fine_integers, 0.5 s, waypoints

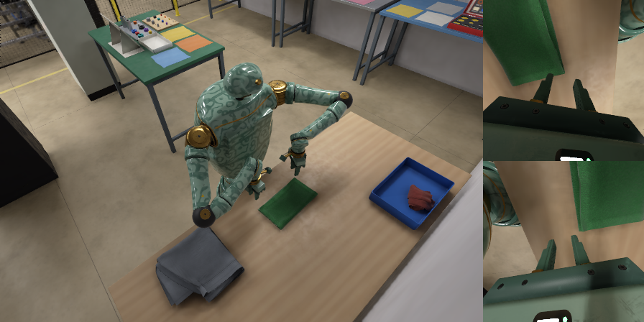R 278 -121 882, 0 -1 -100, 100 4 0, 30. L 313 136 883, 1 -4 -100, -89 45 -3, 40. Base. Camera 838 -603 1975, -53 40 -75, 66 75 -6
27810,-12098,88224,21730,22598,-89,3049,31297,13607,88270,16398,-26639,609,4003,0,0,0

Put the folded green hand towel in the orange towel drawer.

27792,-12119,88227,21730,22598,-90,3048,35578,13651,87811,8135,-30178,1282,4503,-7,-1,-1
